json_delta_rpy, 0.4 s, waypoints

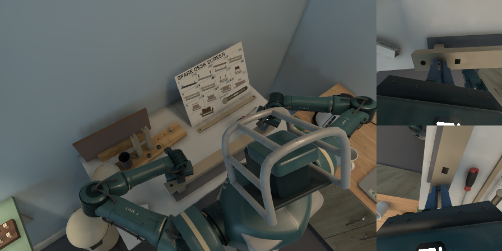R 306 -359 137, 0 1 -100, 89 46 0, 10. L 314 111 138, 0 0 -100, -29 -96 0, 10. Base. Camera -21 291 1220, 42 -29 -86, -56 -83 0

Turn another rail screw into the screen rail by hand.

{"right": {"position": {"x": 0.7, "y": -1.2, "z": 1.0}, "rotation": {"roll": -0.3, "pitch": 0.1, "yaw": -45.1}, "grip": 0.00}, "left": {"position": {"x": -0.3, "y": -0.8, "z": -0.1}, "rotation": {"roll": 0.0, "pitch": 0.0, "yaw": -45.0}, "grip": 0.00}}
